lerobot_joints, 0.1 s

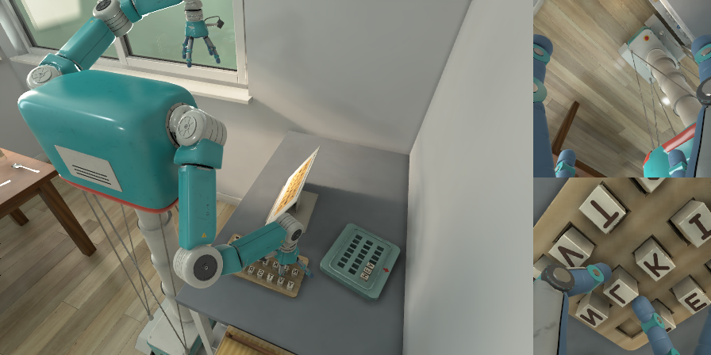R joints -46 17 26 115 35 -81 -28, 40 -505 30, -1 1 -100, 100 0 -1, 29, tips 0 -21 124, 96 0 109, 0 21 124, -94 0 111. L joints 115 24 -68 70 -67 104 -16, 418 -16 567, 0 0 -100, 0 -100 0, 126, tips 0 73 123, 73 0 123, 0 -73 123, -73 0 123. Torso joints 673. Base. Camera -476 -656 894, 70 30 -65, 39 -92 0
{"right_j1.pos": -45.7, "right_j2.pos": 16.8, "right_j3.pos": 25.6, "right_j4.pos": 115.1, "right_j5.pos": 34.6, "right_j6.pos": -81.3, "right_j7.pos": -27.9, "right_grip.pos": 23, "right_thumb_x.pos": 0.0, "right_thumb_y.pos": -21.0, "right_thumb_z.pos": 123.6, "right_index_x.pos": 96.0, "right_index_y.pos": 0.0, "right_index_z.pos": 108.6, "right_middle_x.pos": 0.0, "right_middle_y.pos": 21.0, "right_middle_z.pos": 123.6, "right_ring_x.pos": -93.8, "right_ring_y.pos": 0.0, "right_ring_z.pos": 110.8, "left_j1.pos": 115.3, "left_j2.pos": 24.4, "left_j3.pos": -68.2, "left_j4.pos": 69.6, "left_j5.pos": -66.9, "left_j6.pos": 103.9, "left_j7.pos": -15.7, "left_grip.pos": 100, "left_thumb_x.pos": 0.0, "left_thumb_y.pos": 72.7, "left_thumb_z.pos": 123.1, "left_index_x.pos": 72.8, "left_index_y.pos": 0.0, "left_index_z.pos": 123.1, "left_middle_x.pos": 0.0, "left_middle_y.pos": -72.8, "left_middle_z.pos": 123.1, "left_ring_x.pos": -72.8, "left_ring_y.pos": 0.0, "left_ring_z.pos": 123.1, "t1.pos": 672.9, "forward.pos": 0.0, "left.pos": 0.0, "turn_left.pos": 0.0}

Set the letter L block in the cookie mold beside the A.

{"right_j1.pos": -45.7, "right_j2.pos": 16.8, "right_j3.pos": 25.6, "right_j4.pos": 115.2, "right_j5.pos": 34.6, "right_j6.pos": -81.3, "right_j7.pos": -27.9, "right_grip.pos": 21, "right_thumb_x.pos": 0.0, "right_thumb_y.pos": -18.5, "right_thumb_z.pos": 123.6, "right_index_x.pos": 96.0, "right_index_y.pos": 0.0, "right_index_z.pos": 108.5, "right_middle_x.pos": 0.0, "right_middle_y.pos": 18.4, "right_middle_z.pos": 123.6, "right_ring_x.pos": -96.3, "right_ring_y.pos": 0.0, "right_ring_z.pos": 108.3, "left_j1.pos": 115.3, "left_j2.pos": 24.4, "left_j3.pos": -68.2, "left_j4.pos": 69.6, "left_j5.pos": -67.0, "left_j6.pos": 103.9, "left_j7.pos": -15.7, "left_grip.pos": 100, "left_thumb_x.pos": 0.0, "left_thumb_y.pos": 72.7, "left_thumb_z.pos": 123.1, "left_index_x.pos": 72.8, "left_index_y.pos": 0.0, "left_index_z.pos": 123.1, "left_middle_x.pos": 0.0, "left_middle_y.pos": -72.8, "left_middle_z.pos": 123.1, "left_ring_x.pos": -72.8, "left_ring_y.pos": 0.0, "left_ring_z.pos": 123.1, "t1.pos": 672.9, "forward.pos": 0.1, "left.pos": 0.0, "turn_left.pos": 0.0}
